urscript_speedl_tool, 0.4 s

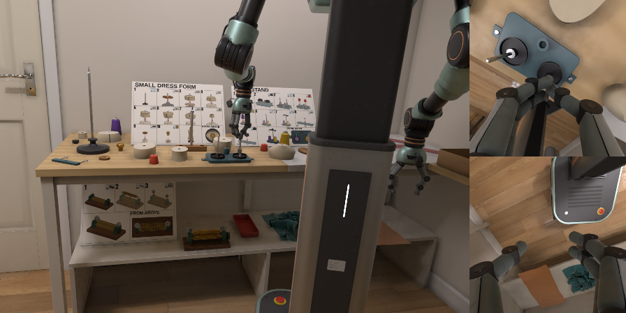R 585 384 1082, 0 100 0, -99 0 12, 59, tips 0 -39 145, 12 38 146, -12 38 146. L 36 289 1347, -3 100 -7, 73 7 68, 0, tips 0 6 145, 12 -2 145, -12 -8 146. Base. Camera 1151, 2 27 96, 100 -6 0

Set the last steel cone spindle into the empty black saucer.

speedl(in_tool([0.000, 0.000, 0.000, 0.00, 0.00, 0.00]), a=5) # right
rq_move(134) # right
set_thumb([0.000, 0.000, 0.000]) # right
set_index([0.000, 0.000, 0.000]) # right
set_middle([0.000, 0.000, 0.000]) # right
speedl(in_tool([-0.003, 0.000, 0.010, 0.00, 0.00, 0.00]), a=5) # left
rq_move(255) # left
set_thumb([0.000, 0.000, 0.000]) # left
set_index([0.000, 0.000, 0.000]) # left
set_middle([0.000, 0.000, 0.000]) # left
set_base([0.000, 0.000, 0.000])
